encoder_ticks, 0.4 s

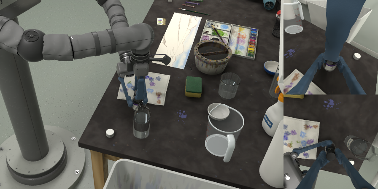R joints 76 -6 -80 47 -142 108 157, 623 69 121, 0 0 -100, 64 -76 0, 27. L joints 31 37 -53 99 -150 37 -1, 617 72 65, 63 -58 -52, -68 -74 -1, 40. Camera 1116 -759 1042, -36 62 -70, 85 53 3
2916,1981,1143,2580,427,3276,3833,27,2402,2470,1443,3178,336,2468,2031,40

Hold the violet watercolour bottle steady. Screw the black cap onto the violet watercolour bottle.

2915,1983,1144,2582,426,3278,3842,52,2394,2464,1454,3180,315,2477,2046,31
